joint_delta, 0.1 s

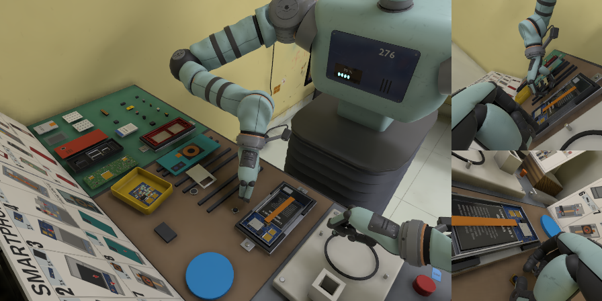R joints 59 53 -65 132 52 -86 89, 434 -75 14, 5 3 -100, 88 47 5, 3, tips 15 28 91, 16 50 92, 5 36 62. L joints 36 65 -30 116 127 -54 -36, 437 134 81, 2 -44 -90, -16 88 -44, 0, tips 18 -37 67, 15 -40 105, 5 -37 62. Torso joints 163. Base. Camera 804 197 537, -56 -52 -64, -69 73 1

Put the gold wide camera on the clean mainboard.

R483483494492477473536499t500500499i500500500m499500500 Lt500500500i499500500m500500500 B500500500
